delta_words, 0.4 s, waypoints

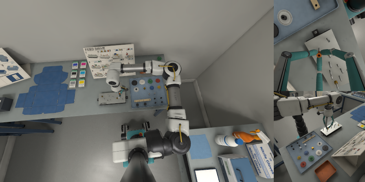R -149 901 320, 0 100 0, -79 0 -61, 9, tips 0 -11 199, 8 5 199, -10 6 199. Base. Camera 1788, 0 93 36, 100 0 0

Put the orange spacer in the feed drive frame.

R down 12 close 9t500507498i490495496m511493496
